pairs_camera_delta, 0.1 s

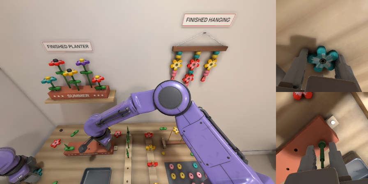R -182 305 527, 1 79 61, 88 28 -38, 26. L -536 426 479, 0 79 61, 77 39 -51, 51. Base. Camera 643, 0 -80 -60

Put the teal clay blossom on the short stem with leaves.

R: position x=+0 y=-21 z=-16 rotation rx=+0.0 ry=-0.4 rz=+0.0 | L: position x=+2 y=-20 z=-12 rotation rx=+0.0 ry=-0.8 rz=-0.6 grip=-10 | base forward=+0 left=+0 turn_left=+0.0
